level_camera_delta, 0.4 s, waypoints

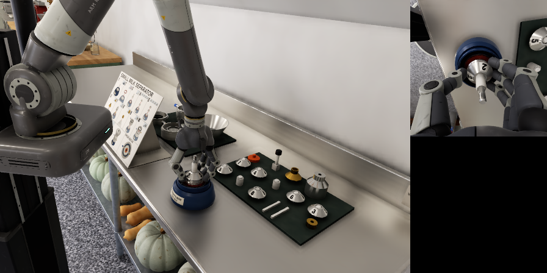R -5 523 805, 2 100 3, 89 -4 45, 53, tips 0 -37 176, 30 28 178, 0 40 179, -30 30 177. Base. Camera 620, 3 44 90, 100 -6 0

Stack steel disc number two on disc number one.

R500503499500500500485t500506499i500500500m500490499r500500500 B500500500
